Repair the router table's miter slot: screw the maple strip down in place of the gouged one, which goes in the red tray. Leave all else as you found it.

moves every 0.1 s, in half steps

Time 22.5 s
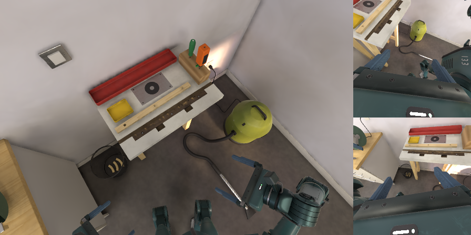C569 R545652262431556546555500583110e633676245 L461666229557561554570498429110e390693180

hold
R500496500 L500496500
R500486500e500488500 L500488500e500488500
R500474500e500474500 L500474500e501474502
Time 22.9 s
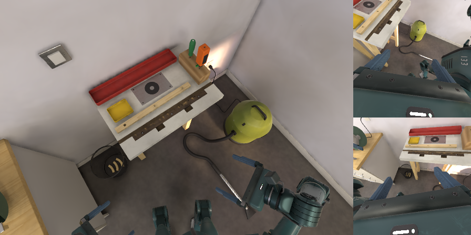C569 R545650262431556546555500583110e633675245 L461664229557562554570498429110e390692180

R500462500e500462500 L500462500e500462500
R500454500e496454501 L500452500e498450494
R500456500e497458503 L500454500e498452494
R500456500e498458501 L500454500e501456498
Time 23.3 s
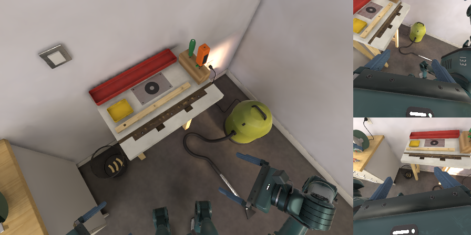C569 R545641262431556546555500583110e632667245 L461654229557561554570498429110e390683179

R500458500e500458500 L500458500e501460502
R500458500e502458499 L500460500e501460502
R500456500e500456500 L500456500e500456500
R500454500e500454500 L500454500e500454500
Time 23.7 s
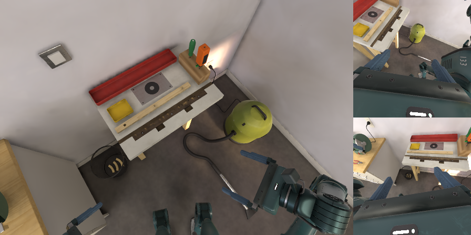C569 R545631262431556546555500583110e632657245 L461645229557561554570498429110e390673179

R500456500e502456499 L500456500e500456500
R500456500e502456499 L500458500e500458500
R500452500e500452500 L500454500e500452500
R500454500e500454500 L500454500e500454500
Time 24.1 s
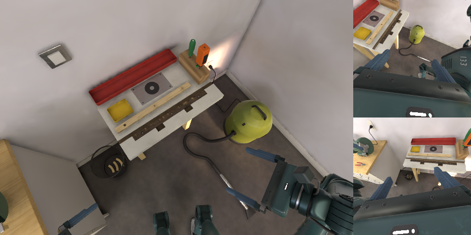C569 R545621262431556546555500583110e632648245 L461635229557561554570498429110e390664179

R500456500e500456500 L500454500e500456500
R500458500e502458499 L500458500e501458502
R500464500e503462497 L500464500e502466506
R500478500e505474496 L500476500e500480508
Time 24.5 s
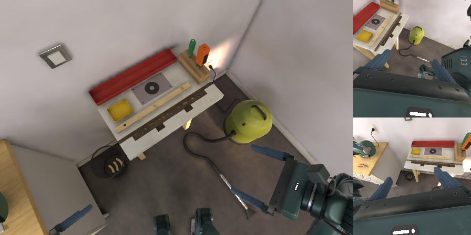C569 R545614262431556546555500583110e633639245 L461627229557562554570498429110e390655180

R500490500
hold
R500498500 L500500500
hold
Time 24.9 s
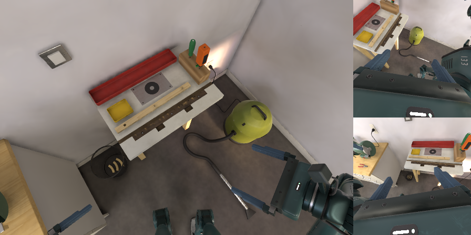C569 R545613262431556546555500583110e633637245 L461626229557561554570498429110e390654180

hold
hold
B505498505
B514495513
B525492524
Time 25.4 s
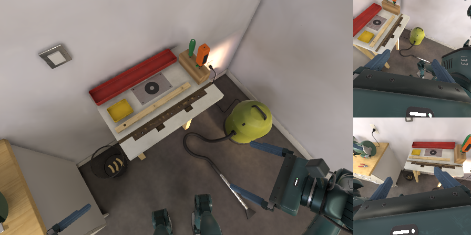C569 R544613265430556544553499585110e633637249 L461626231556561556572498430110e390654180

B535489533
B545486543
B553484550
B559483556
